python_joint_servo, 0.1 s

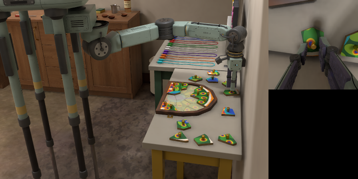R joints -30 94 89 70 -94 -92 -34, 853 -53 44, 0 0 -100, 10 99 0, 24. Torso joints 611. Base. Camera 447 -1404 707, -4 90 -44, 100 2 -5
arm.servo_j([-0.527, 1.641, 1.560, 1.220, -1.634, -1.607, -0.592])
arm.gripper.move(0.024)
torso.move(0.611)
base.move(0.000, 0.000, 0.000)

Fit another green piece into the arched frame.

arm.servo_j([-0.529, 1.628, 1.576, 1.224, -1.627, -1.587, -0.594])
